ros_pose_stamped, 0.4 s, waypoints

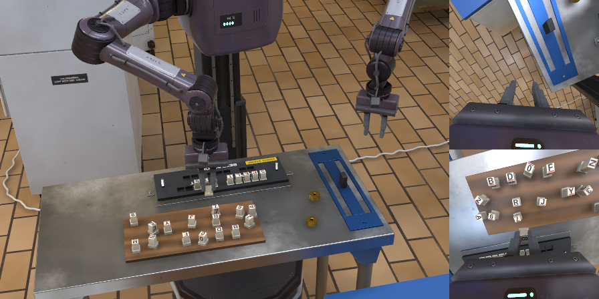R 423 -220 94, 0 0 -100, -29 -96 0, 15. L 405 296 120, 0 0 -100, -68 -73 0, 34. Base. Camera 1735 -615 1118, -79 27 -55, 35 94 -4
right_pose: {position: {x: 0.4233, y: -0.2200, z: 0.0944}, orientation: {x: 0.989, y: -0.146, z: 0.002, w: 0.001}}
right_gripper: {position: 0.0150}
left_pose: {position: {x: 0.4048, y: 0.2958, z: 0.1197}, orientation: {x: 0.931, y: -0.366, z: 0.000, w: 0.002}}
left_gripper: {position: 0.0340}
base: {forward: 0.0000, left: 0.0000, turn_left: 0.000}

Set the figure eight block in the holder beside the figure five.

right_pose: {position: {x: 0.3656, y: -0.2338, z: 0.0937}, orientation: {x: 0.952, y: 0.307, z: -0.002, w: -0.002}}
right_gripper: {position: 0.0000}
left_pose: {position: {x: 0.4050, y: 0.2957, z: 0.1196}, orientation: {x: 0.930, y: -0.366, z: 0.000, w: 0.001}}
base: {forward: 0.0000, left: 0.0001, turn_left: 0.000}
